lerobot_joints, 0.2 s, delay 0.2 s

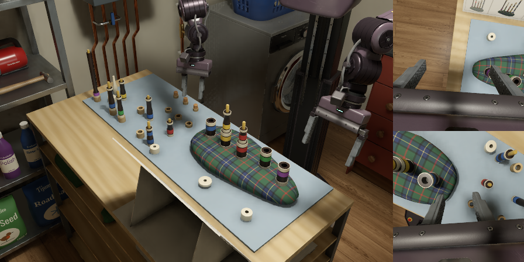R joints 88 51 -112 103 -56 -13 119, 497 -211 203, 21 8 -98, 35 -94 0, 47. L joints 107 49 -124 88 -51 1 120, 611 301 290, 34 -5 -94, -15 -99 0, 110. Torso joints 925. Base. Camera 1389 499 903, -63 -49 -60, -61 79 0
{"right_j1.pos": 88.2, "right_j2.pos": 50.6, "right_j3.pos": -111.6, "right_j4.pos": 103.0, "right_j5.pos": -56.4, "right_j6.pos": -12.8, "right_j7.pos": 119.0, "right_grip.pos": 43, "left_j1.pos": 106.9, "left_j2.pos": 49.5, "left_j3.pos": -124.5, "left_j4.pos": 87.9, "left_j5.pos": -51.4, "left_j6.pos": 1.4, "left_j7.pos": 120.4, "left_grip.pos": 100, "t1.pos": 924.7, "forward.pos": 0.0, "left.pos": 0.0, "turn_left.pos": 0.0}

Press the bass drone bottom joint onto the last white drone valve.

{"right_j1.pos": 88.3, "right_j2.pos": 60.9, "right_j3.pos": -112.4, "right_j4.pos": 98.4, "right_j5.pos": -53.8, "right_j6.pos": -11.0, "right_j7.pos": 118.2, "right_grip.pos": 43, "left_j1.pos": 107.0, "left_j2.pos": 49.4, "left_j3.pos": -124.5, "left_j4.pos": 87.8, "left_j5.pos": -51.4, "left_j6.pos": 1.4, "left_j7.pos": 120.4, "left_grip.pos": 100, "t1.pos": 924.0, "forward.pos": 0.0, "left.pos": 0.0, "turn_left.pos": 0.0}
